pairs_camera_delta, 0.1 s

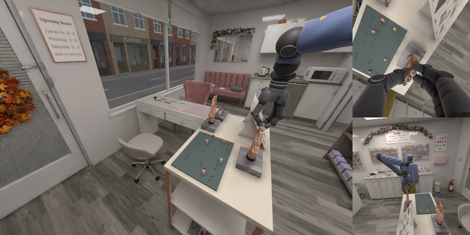R 434 26 588, 0 88 47, 99 6 -11, 6, tips 0 -14 177, 15 13 178, -15 14 179. Camera 1412, 0 -88 -47

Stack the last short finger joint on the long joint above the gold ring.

position x=+0 y=+7 z=+3 rotation rx=+0.0 ry=-0.1 rz=+0.0 grip=-6 thumb thumb_x=+0 thumb_y=+2 thumb_z=-1 index index_x=+0 index_y=-1 index_z=+0 middle middle_x=+0 middle_y=-3 middle_z=-1
